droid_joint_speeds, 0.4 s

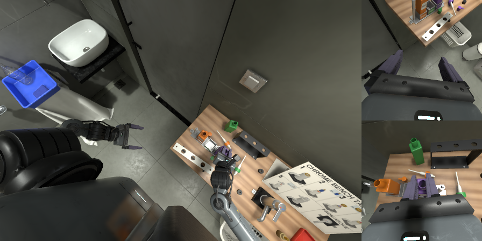R joints 20 39 -84 111 44 -52 -143, 426 -99 1064, 76 14 -63, 17 -98 0, 23. L joints -65 20 33 131 -57 -5 -172, 166 292 1102, 47 -52 -71, -76 -65 -3, 94. Torso joints 712. Base. Camera 200 34 1816, 24 21 -95, 66 -76 0

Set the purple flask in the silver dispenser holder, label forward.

[-0.01, -0.02, -0.01, -0.07, -0.02, 0.05, 0.04, 0.83, 0.00, 0.00, 0.00, 0.00, 0.00, 0.00, 0.00, 0.00, 0.000, 0.000, 0.000, 0.000]
